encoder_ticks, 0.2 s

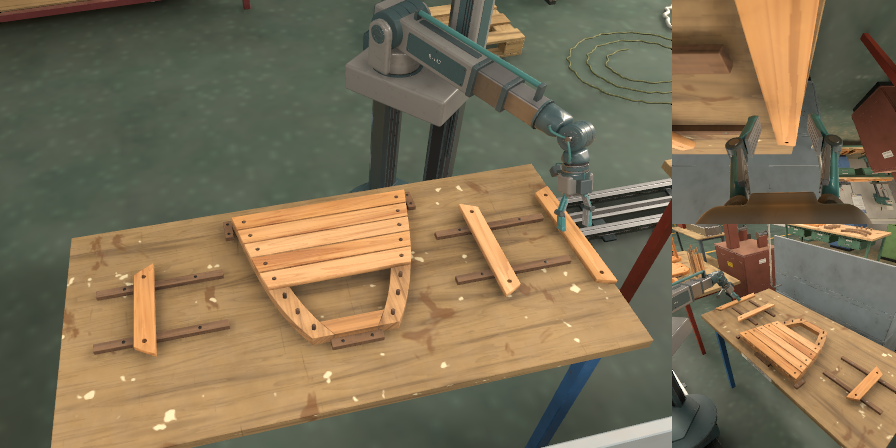R joints -77 85 77 77 -15 -61 31, 258 678 40, 32 36 -88, -77 63 -2, 60. Torso joints 599. Base. Camera 1467 807 1156, -55 -41 -73, -59 81 0
1170,3020,77,77,1874,1358,2398,60,599,0,0,2048

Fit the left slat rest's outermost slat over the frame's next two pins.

1178,3006,80,80,1887,1379,2392,60,599,0,0,2048
